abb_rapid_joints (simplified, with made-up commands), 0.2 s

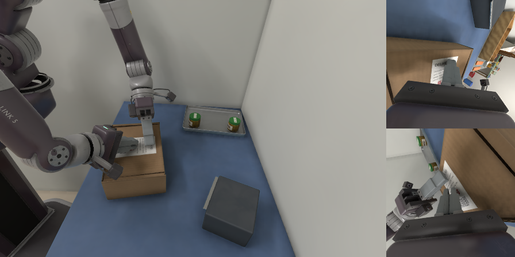R joints -30 28 40 96 -54 -48 -75, 404 167 98, 22 82 -53, -13 -51 -85, 5. L joints 25 25 31 109 -96 -44 -71, 445 197 95, 40 -57 -71, 37 -61 70, 0. Torso joints 648. Base. Camera 666 -186 497, -18 76 -62, 95 30 8
T_ROB_R: MoveAbsJ [-30.4,27.9,40.4,96.0,-53.7,-47.7,-75.3], v10, fine, tool0;
T_ROB_R: g_MoveTo 5.1;
T_ROB_L: MoveAbsJ [24.7,24.9,30.7,108.7,-95.6,-43.9,-70.7], v10, fine, tool0;
T_ROB_L: g_MoveTo 0.0;
Set_torso [647.7];
Set_base [0.0,0.0,0.0];

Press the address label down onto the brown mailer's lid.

T_ROB_R: MoveAbsJ [-30.4,25.2,43.0,99.3,-51.7,-49.2,-78.2], v100, fine, tool0;
T_ROB_R: g_MoveTo 7.7;
T_ROB_L: MoveAbsJ [24.5,25.2,30.9,108.5,-95.4,-43.5,-70.8], v20, fine, tool0;
T_ROB_L: g_MoveTo 0.9;
Set_base [-0.1,-0.1,0.0];
